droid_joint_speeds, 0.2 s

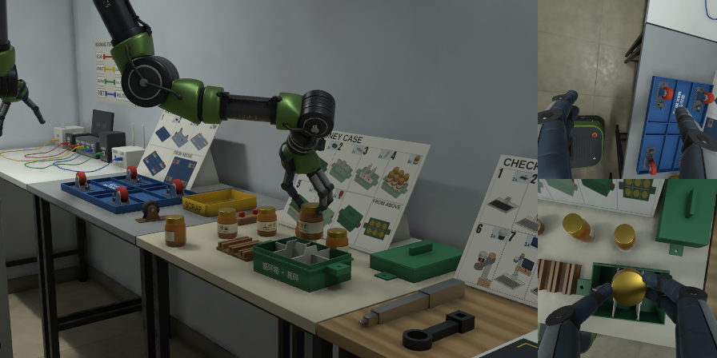R joints 46 18 68 37 -109 31, 485 -491 158, 34 5 -94, 18 -98 1, 38, tips 0 -27 144, 12 28 146, -12 28 146. L joints 76 10 92 46 -81 102, 302 690 249, 17 17 -97, 99 -2 17, 126, tips 0 75 145, 12 -74 147, -12 -74 147. Torso joints 788. Base. Camera -557 -1558 507, 64 74 -19, 76 -65 0

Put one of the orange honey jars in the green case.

[0.01, 0.01, -0.04, -0.01, 0.02, -0.02, 0.82, 0.000, 0.000, 0.000, 0.000, 0.000, 0.000, 0.000, 0.000, 0.000, 0.00, 0.00, 0.00, 0.00, 0.00, 0.00, 0.00, 0.000, 0.000, 0.000, 0.000, 0.000, 0.000, 0.000, 0.000, 0.000, 0.000, 0.000, 0.000, 0.00]
